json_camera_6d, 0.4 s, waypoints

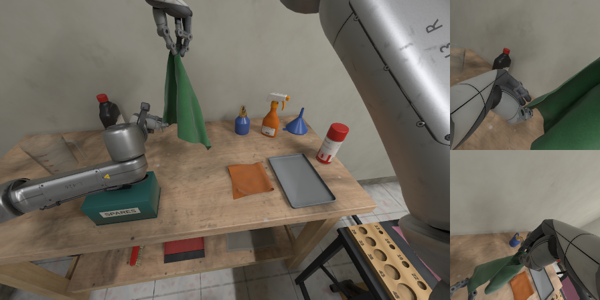R -134 -276 508, 0 74 67, 60 -54 59, 0, tips 18 45 133, 25 60 135, 7 59 134, -11 47 61. L -224 -94 643, 47 -9 88, 83 37 -41, 15, tips 16 -35 134, 25 -66 136, 7 -66 136, -11 -44 72. Base. Head -8 42. Camera 735, 0 -74 -67
{"right": {"position": [-0.134, -0.276, 0.508], "rotation": [-0.801, -0.402, 0.444, 0.599, -0.541, 0.591], "gripper": 0.000, "thumb": [0.018, 0.045, 0.133], "index": [0.025, 0.060, 0.135], "middle": [0.007, 0.059, 0.134], "ring": [-0.011, 0.047, 0.061]}, "left": {"position": [-0.224, -0.094, 0.643], "rotation": [0.292, -0.924, -0.247, 0.831, 0.373, -0.412], "gripper": 0.015, "thumb": [0.016, -0.035, 0.134], "index": [0.025, -0.066, 0.136], "middle": [0.007, -0.066, 0.136], "ring": [-0.011, -0.044, 0.072]}, "base": [0.000, 0.000, 0.000], "head": [-0.138, 0.734]}

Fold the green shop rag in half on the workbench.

{"right": {"position": [-0.134, -0.276, 0.508], "rotation": [-0.801, -0.402, 0.444, 0.599, -0.541, 0.591], "gripper": 0.000, "thumb": [0.017, 0.047, 0.132], "index": [0.025, 0.058, 0.134], "middle": [0.007, 0.057, 0.133], "ring": [-0.011, 0.047, 0.060]}, "left": {"position": [-0.224, -0.094, 0.643], "rotation": [0.290, -0.925, -0.244, 0.835, 0.369, -0.408], "gripper": 0.010, "thumb": [0.016, -0.037, 0.134], "index": [0.025, -0.064, 0.135], "middle": [0.007, -0.064, 0.135], "ring": [-0.011, -0.044, 0.071]}, "base": [-0.001, 0.000, 0.000], "head": [-0.138, 0.733]}
